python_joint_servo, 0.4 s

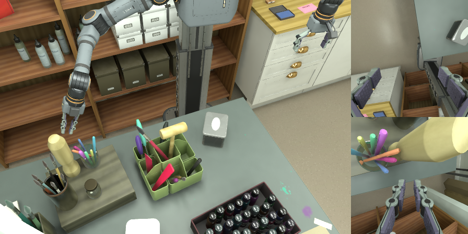R joints 1 69 82 44 -71 -10, 472 -662 276, 23 -43 -87, 7 -89 46, 17. L joints -2 134 119 129 -69 22, 403 336 480, 0 0 -100, 0 -100 0, 106. Torso joints 862. Camera 1224 -353 1240, -60 11 -79, 18 98 0
right.servo_j([0.012, 1.207, 1.436, 0.774, -1.248, -0.174])
right.gripper.move(0.017)
left.servo_j([-0.034, 2.337, 2.076, 2.257, -1.197, 0.384])
left.gripper.move(0.106)
torso.move(0.862)

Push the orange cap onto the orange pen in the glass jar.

right.servo_j([0.036, 1.234, 1.334, 1.020, -1.186, -0.004])
left.servo_j([-0.033, 2.337, 2.075, 2.257, -1.198, 0.384])
